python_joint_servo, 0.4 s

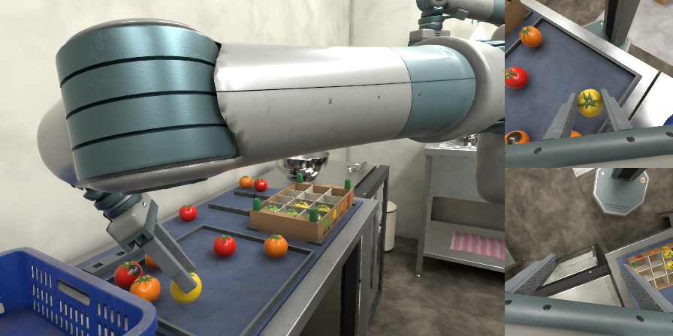R joints 124 49 -93 112 -61 102 -114, 490 -254 381, 0 0 -100, 0 100 0, 128. L joints 79 99 -94 96 -61 86 -113, 326 594 83, -13 -49 -86, -97 26 0, 46. Torso joints 773. Base. Camera -190 709 405, 87 -43 -24, -45 -89 -5
right.servo_j([2.156, 0.853, -1.628, 1.956, -1.064, 1.777, -1.996])
right.gripper.move(0.128)
left.servo_j([1.379, 1.730, -1.637, 1.674, -1.060, 1.503, -1.974])
left.gripper.move(0.046)
torso.move(0.773)
base.move(0.000, 0.000, 0.000)

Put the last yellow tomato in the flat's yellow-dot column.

left.servo_j([1.398, 1.599, -1.543, 1.801, -1.060, 1.474, -1.694])
left.gripper.move(0.044)
